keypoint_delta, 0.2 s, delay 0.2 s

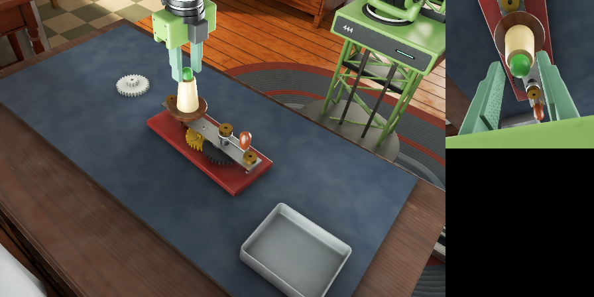R -50 433 611, 0 100 0, 71 -1 71, 38. Camera 606, 4 73 69, 100 -5 0

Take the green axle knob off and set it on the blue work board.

R500505500506500506494501494
